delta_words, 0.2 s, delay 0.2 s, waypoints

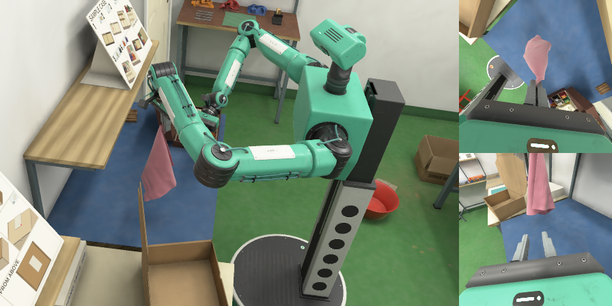R -12 1029 1406, -38 39 -84, -92 -4 39, 28. L -105 866 1239, 7 99 9, -65 -2 76, 2. Base. Camera 2007, 8 61 79, 99 -13 0

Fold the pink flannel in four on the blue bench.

R right 4 down 22 near 26 tipnear 6 cw 11 tipleft 2 L up 8 near 2 tipaway 4 ccw 9 tipright 5 open 2 B500500500
